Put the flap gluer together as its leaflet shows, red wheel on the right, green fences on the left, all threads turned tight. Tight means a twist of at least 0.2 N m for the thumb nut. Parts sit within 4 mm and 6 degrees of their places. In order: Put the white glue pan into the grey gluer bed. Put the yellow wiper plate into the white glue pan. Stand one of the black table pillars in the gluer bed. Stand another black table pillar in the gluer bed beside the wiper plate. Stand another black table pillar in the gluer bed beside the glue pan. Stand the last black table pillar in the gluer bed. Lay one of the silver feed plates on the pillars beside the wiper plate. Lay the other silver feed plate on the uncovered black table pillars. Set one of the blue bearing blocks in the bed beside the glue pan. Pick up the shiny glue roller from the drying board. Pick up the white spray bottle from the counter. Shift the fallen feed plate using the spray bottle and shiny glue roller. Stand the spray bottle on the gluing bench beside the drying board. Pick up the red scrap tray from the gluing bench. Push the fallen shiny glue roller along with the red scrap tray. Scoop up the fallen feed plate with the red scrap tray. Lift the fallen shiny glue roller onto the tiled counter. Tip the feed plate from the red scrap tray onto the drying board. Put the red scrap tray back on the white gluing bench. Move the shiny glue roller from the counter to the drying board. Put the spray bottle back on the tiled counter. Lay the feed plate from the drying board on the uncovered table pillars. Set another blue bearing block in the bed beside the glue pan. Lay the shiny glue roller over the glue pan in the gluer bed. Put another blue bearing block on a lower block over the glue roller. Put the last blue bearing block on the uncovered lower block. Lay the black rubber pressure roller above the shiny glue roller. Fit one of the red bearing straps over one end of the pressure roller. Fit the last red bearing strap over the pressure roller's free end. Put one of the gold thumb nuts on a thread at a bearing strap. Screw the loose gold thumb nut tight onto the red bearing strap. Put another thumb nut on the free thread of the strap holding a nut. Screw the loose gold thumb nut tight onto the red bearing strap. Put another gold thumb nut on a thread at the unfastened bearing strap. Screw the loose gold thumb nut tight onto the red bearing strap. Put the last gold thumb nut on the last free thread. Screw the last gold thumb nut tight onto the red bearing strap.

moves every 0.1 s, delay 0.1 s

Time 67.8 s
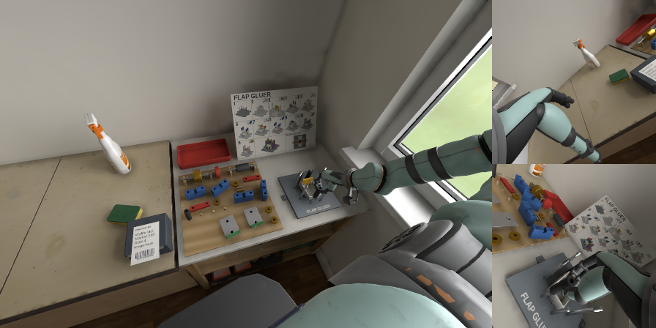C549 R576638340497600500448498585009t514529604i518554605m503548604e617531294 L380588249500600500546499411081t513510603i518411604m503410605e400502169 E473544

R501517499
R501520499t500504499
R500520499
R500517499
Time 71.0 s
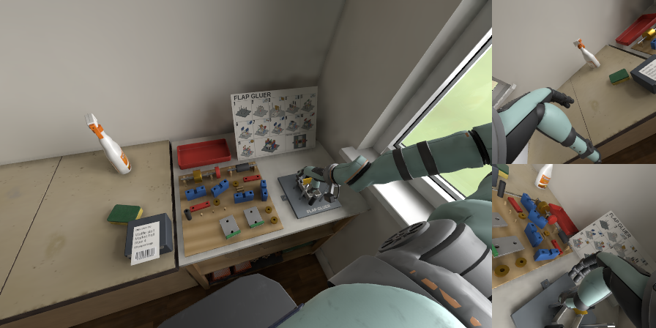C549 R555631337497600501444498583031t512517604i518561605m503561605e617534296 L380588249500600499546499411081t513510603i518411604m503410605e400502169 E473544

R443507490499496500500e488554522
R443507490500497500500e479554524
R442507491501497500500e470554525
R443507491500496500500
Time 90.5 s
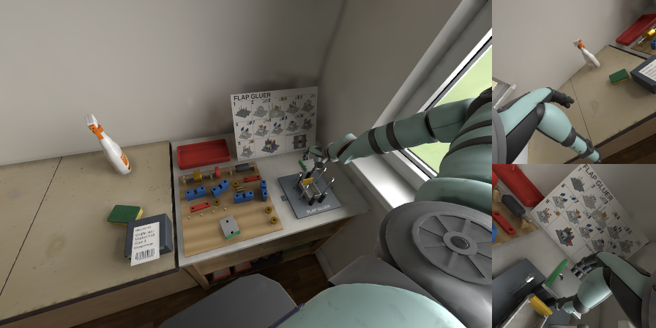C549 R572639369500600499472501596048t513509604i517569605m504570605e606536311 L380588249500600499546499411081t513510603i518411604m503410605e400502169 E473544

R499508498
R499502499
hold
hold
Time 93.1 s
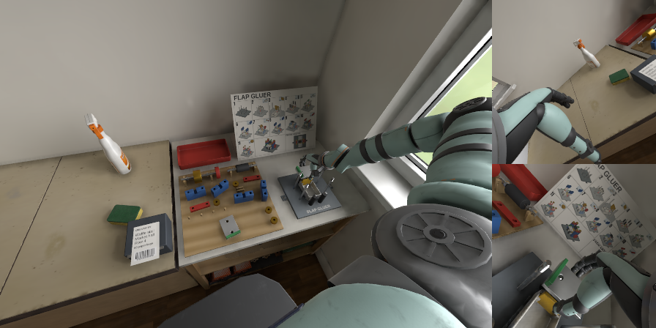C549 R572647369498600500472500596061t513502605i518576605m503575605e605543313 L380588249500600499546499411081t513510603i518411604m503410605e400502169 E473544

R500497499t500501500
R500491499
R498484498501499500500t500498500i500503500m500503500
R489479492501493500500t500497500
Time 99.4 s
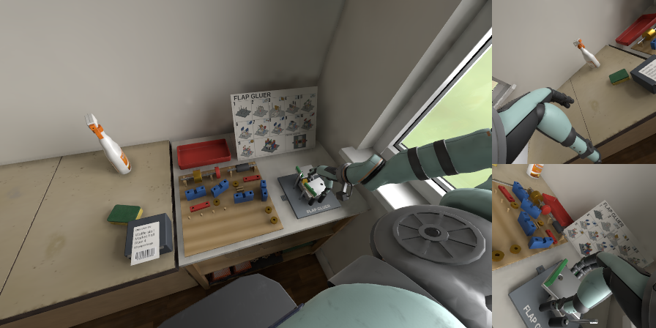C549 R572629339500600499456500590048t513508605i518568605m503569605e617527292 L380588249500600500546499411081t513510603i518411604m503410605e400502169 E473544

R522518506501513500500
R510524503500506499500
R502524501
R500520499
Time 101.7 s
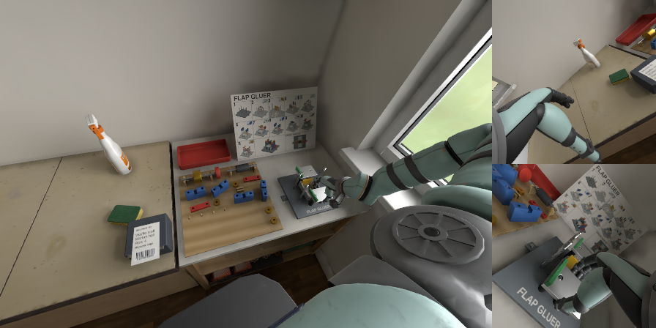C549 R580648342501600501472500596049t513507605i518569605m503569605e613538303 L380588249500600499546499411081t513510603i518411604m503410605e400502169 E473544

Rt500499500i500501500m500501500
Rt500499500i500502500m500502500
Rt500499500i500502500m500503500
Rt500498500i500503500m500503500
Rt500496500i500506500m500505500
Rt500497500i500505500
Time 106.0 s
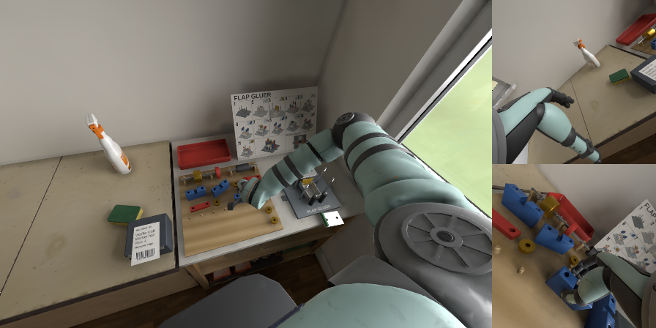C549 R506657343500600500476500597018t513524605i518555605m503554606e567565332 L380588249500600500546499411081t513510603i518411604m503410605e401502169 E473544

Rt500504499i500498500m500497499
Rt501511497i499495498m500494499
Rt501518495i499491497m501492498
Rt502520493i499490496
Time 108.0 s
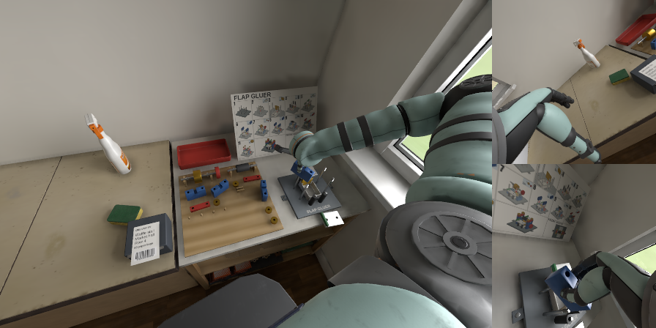C549 R561624354499600500569500572015t514525604i518553605m503552606e601536316 L380588249500600500546499411081t513510603i518411604m503410605e401502169 E473544

R555488511500529499500
R547498510500525500500
R537508508501519500500
R522513504501511499500
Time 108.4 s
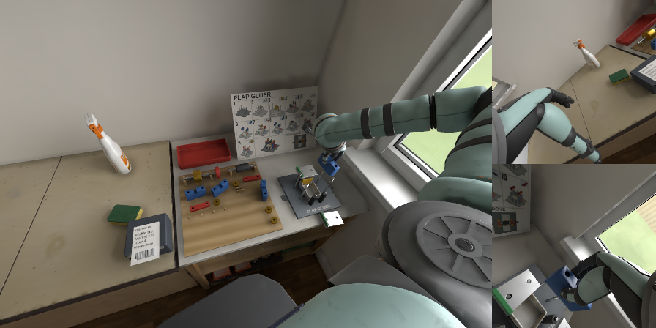C549 R584620359499600499593501538015t514525604i518553605m503552606e606532310 L380588249500600500546499411081t513510603i518411604m503410605e400502169 E473544

R508514501500504499500
R501508499
hold
Rt500518494i499490497m500491496
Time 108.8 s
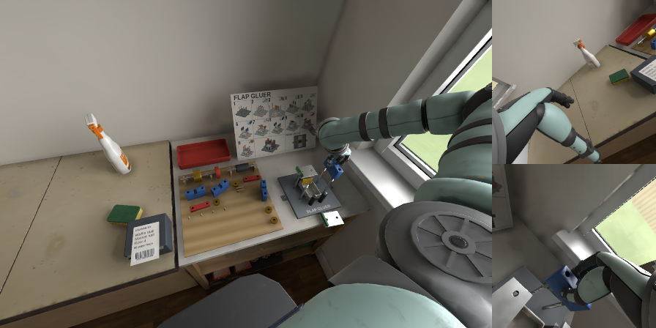C549 R589626361500600500596500528015t514525604i518553605m503552606e605535311 L380588249500600499546499411081t513510603i518411604m503410605e400502168 E473544

hold
hold
R500498500
hold
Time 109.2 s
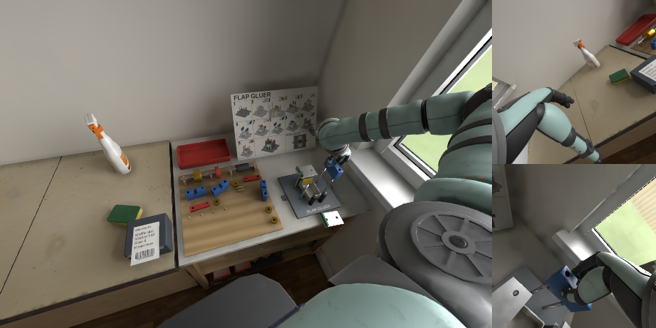C549 R589626361500600500596500528015t513525604i517553605m503552606e605535311 L380588249500600500546499411081t513510603i518411604m503410605e400502169 E473544

hold
hold
hold
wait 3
R500498499499498499500
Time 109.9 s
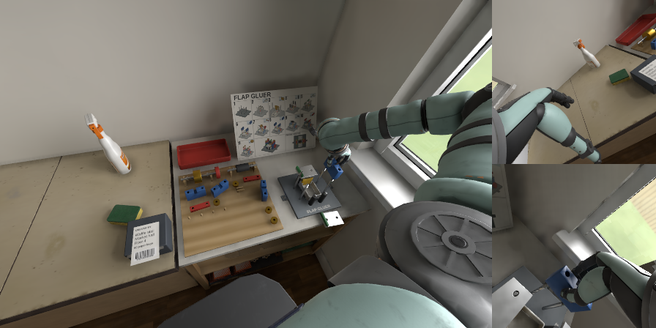C549 R589626361500600500596500528015t513525604i517553605m502552606e605535311 L380588249500600499546499411081t513510603i518411604m503410605e400502169 E473544

R500499499498496499500
R500500499498495499500t499517494
R500500499499496498500
R500501499499498499500
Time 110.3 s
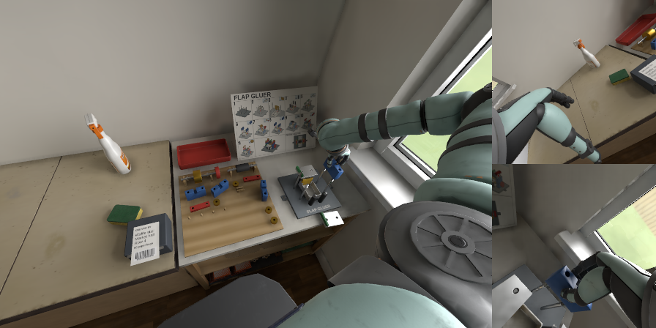C549 R589627361502600497594499534015t513525604i517553605m502552606e605535312 L380588249500600499546499411081t513510603i518411604m503410605e400502169 E473544

R500503499
R500504499
R500504499
R500504499
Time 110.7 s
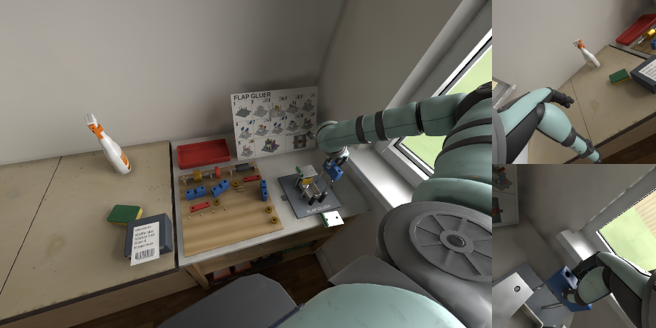C549 R589629361502600497594499535015t512525604i517553605m502552606e604536313 L380588249500600499546499411081t513510603i518411604m503410605e400502169 E473544

R500504499
R500502499
hold
hold
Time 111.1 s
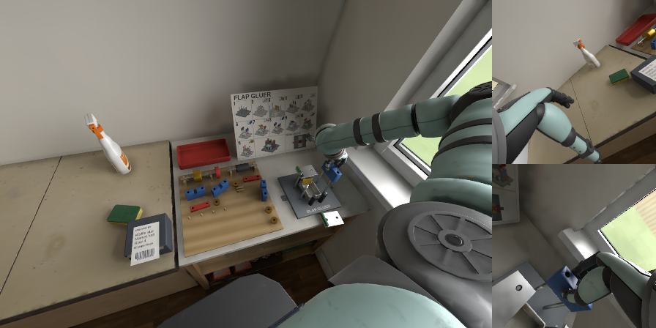C549 R589631361502600497594499535015t512525604i517553605m502552606e603537313 L380588249500600499546499411081t513510603i518411604m503410605e400502169 E473544

R500505499m501490495
R500513499
R500517499500499500500
R500522499
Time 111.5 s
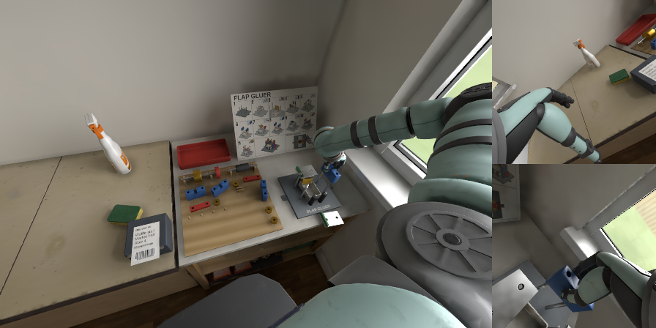C549 R589635361502600497594499535014t512524604i517552605m503551605e603539315 L380588249500600500546499411081t513510603i518411604m503410605e401502169 E473544

R501526499500500500500
R500527499
R500527499
R501522500t501509497m501499500
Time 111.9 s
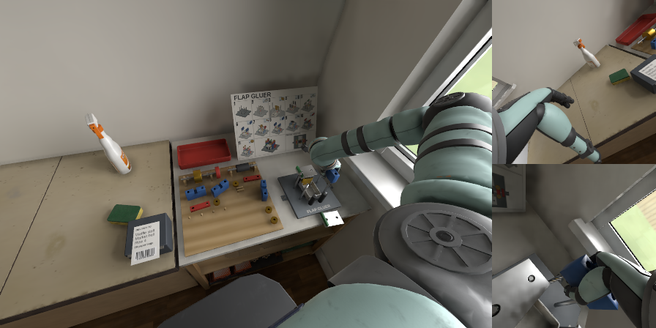C549 R589646361503600497594499535000t512535601i517545603m503544602e599545318 L380588249501600499546499411081t513510603i518411604m503410605e400502169 E473544

R501520498t503507498i500497499e489512508
R500519498e490512507
R499513499t502509497i500497499m500499501
R499508499i500497499
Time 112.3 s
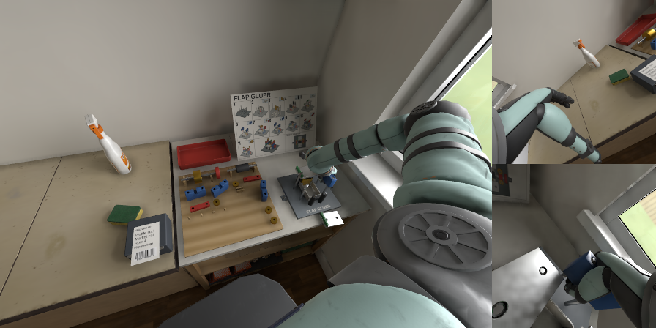C549 R589654361502600497594500535000t513535602i517544603m504544602e596550321 L380588249500600500546499411081t513510603i518411604m503410605e400502169 E473544

Ri500496499
R500500499t501510497m500498500
Rt501504499i500499500m500501500
Rt500497502i500505502m500503502
R500499499500500500500t500497501
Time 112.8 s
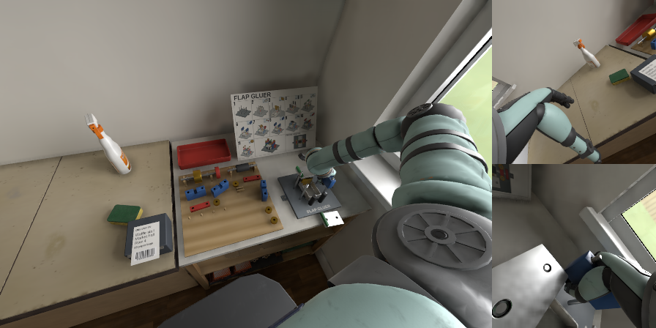C549 R589656361501600497594500535000t513535602i517544603m504543603e595552321 L380588249500600500546499411081t513510603i518411604m503410605e400502169 E473544

hold
Ri500501500m500501500
Rt500502500i500499500m500499500
hold
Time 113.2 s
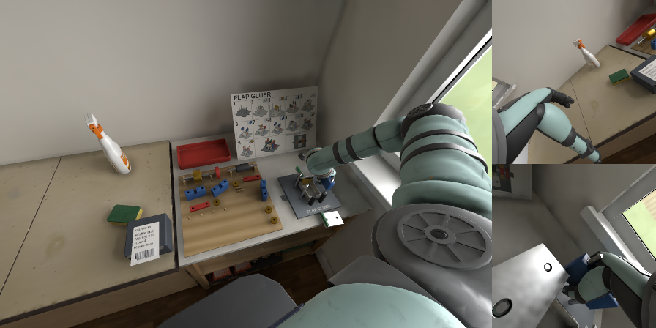C549 R589656361501600497594501535004t513531604i517548605m504546605e595552321 L380588249500600499546499411081t513510603i518411604m503410605e400502169 E473544

Rt500505498i500497499m500498499
Rt501509497i500495498m500498499
Rt500506498i500497499m500500499
Rt500499500i500503500m500505500
Rt499494501i500506501m500508501
Rt499493501i500506501m500508501
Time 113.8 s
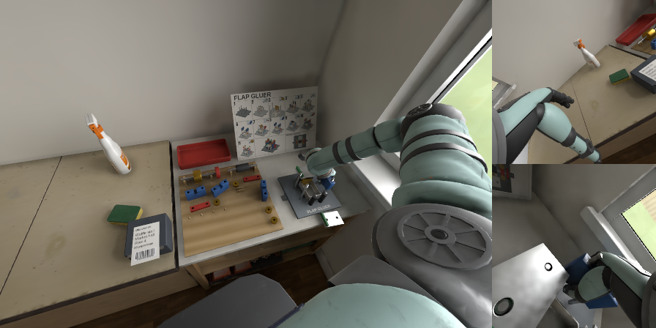C549 R589656361501600497594500535001t513532603i517547604m504545604e595552321 L380588249500600500546499411081t513510603i518411604m503410605e401502169 E473544

Rt499494501
hold
Rt500499500
hold
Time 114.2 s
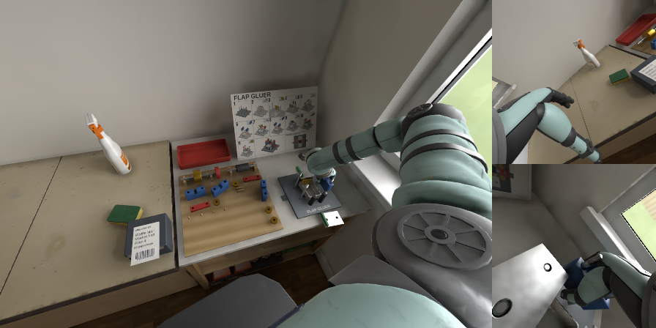C549 R589656361501600497594500535017t512524605i517553605m504553605e595552321 L380588249500600499546499411081t513510603i518411604m503410605e400502169 E473544

hold
Rt500502500
hold
Rt500503499
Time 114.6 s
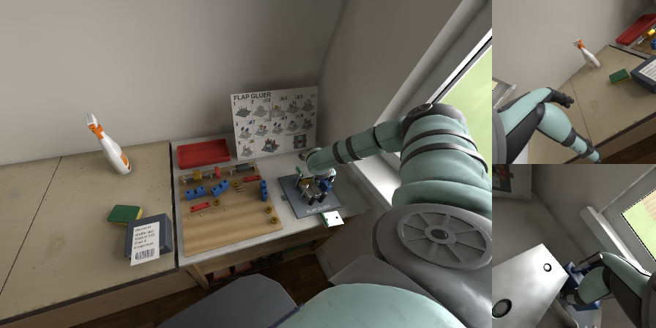C549 R589656361501600497594500535018t512523605i517554606m504554605e595552321 L380588249500600499546499411081t513510603i518411604m503410605e400502169 E473544

Rt500497499i501504499m500505500
Rt500495499i501507499m499508500
Rt501495499m500506500
Ri500503500
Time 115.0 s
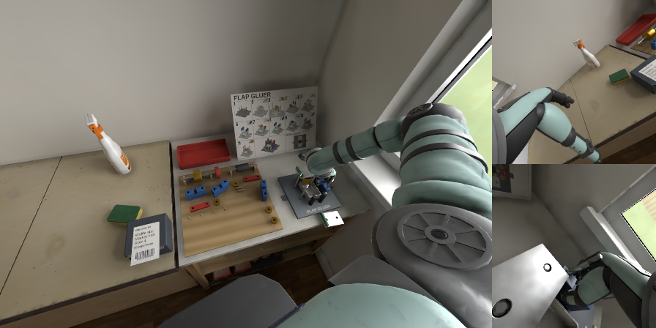C549 R589656361501600497594500535023t512521604i518557605m504557605e595552321 L380588249500600499546499411081t513510603i518411604m503410605e400502169 E473544

R500495500t500499500
R500487500m500499500
R500476499
R500464498
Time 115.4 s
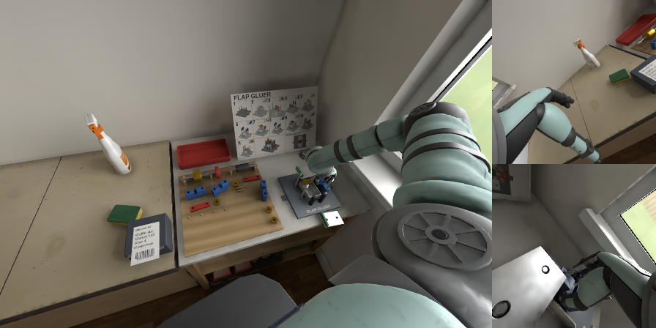C549 R589653361501600497594500535029t513518604i518560605m504560605e596550321 L380588249500600499546499411081t513510603i518411604m503410605e400502169 E473544

R500456498
R501455496
R501464495500501500500
R500481497e511498490
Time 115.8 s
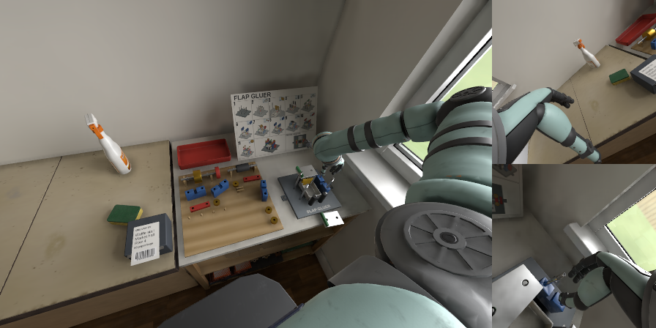C549 R589636360501600497594500535029t513518604i518560605m504559605e603540315 L380588249500600499546499411081t513510603i518411604m503410605e401502169 E473544

Re510511493
Re510515494
Re509514493
Re508514493 Le502500501
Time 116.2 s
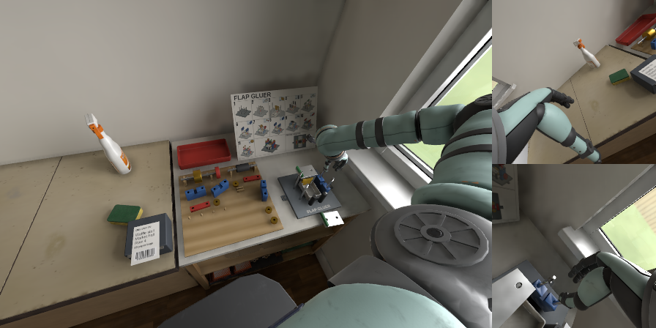C549 R589632360501600497594500534029t513518604i518560605m504559605e607542311 L380588249500600499546499411081t513510603i518411604m503410605e400502169 E473544

Re507515492
Re508515492
Re507520492
Re508523490
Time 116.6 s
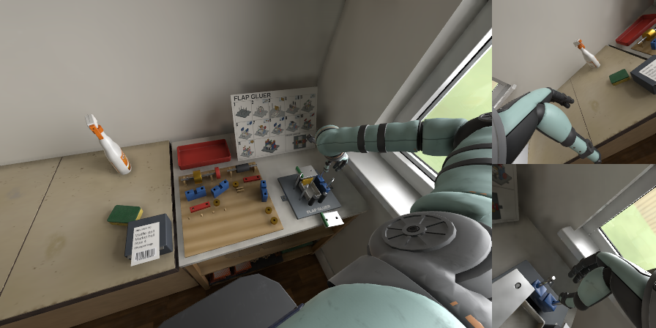C549 R589632360501600497594500534028t513518604i518560605m504559605e610548308 L380588249500600500546499411081t513510603i518411604m503410605e400502169 E473544

Re507523490
Re506527489
Re505532487
Re503538485
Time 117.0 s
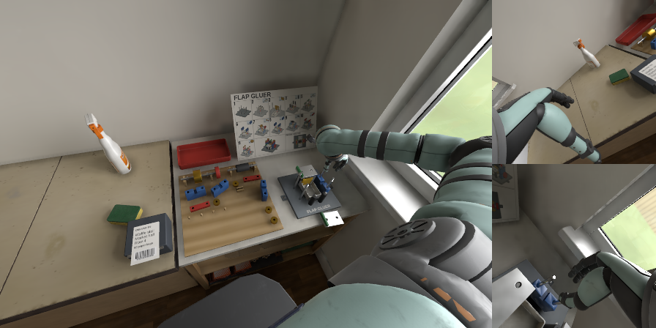C549 R589632360501600496594500534028t513518604i518560605m504559605e614558303 L380588249500600499546499411081t513510603i518411604m503410605e400502169 E473544

Re500543484
Re495546483
R499498500e489549483
Re482551483
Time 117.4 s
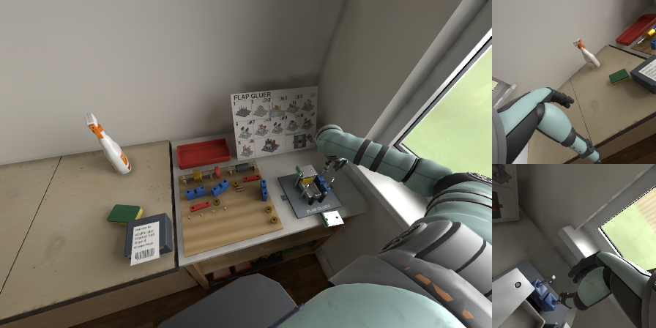C549 R589632360501600496594501534028t513518604i518560605m504559605e614576296 L380588249500600500546499411081t513510603i518411604m503410605e400502169 E473544

Re475551484
R499499498t500498500i500503500m500503500e470548485
R501499484501502500500t500492500i500508500m500509500e480537479
R503498465501504501500t500487500i500514500m500514500
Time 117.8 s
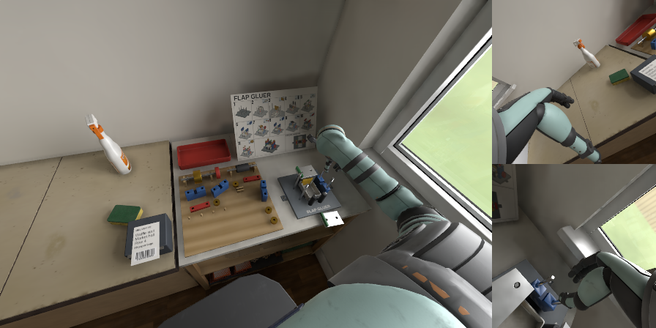C549 R590632359500600496594501534029t513518604i518560605m504560605e604598288 L380588249500600499546499411081t513510603i518411604m503410605e400502169 E473544

R505506453501505502500t500483500i500517500m500517500
R505518447501506502500t500482500i500518500m500518500
R505528449501507502500t500482499i500516499m500517500
R504534455501506502500
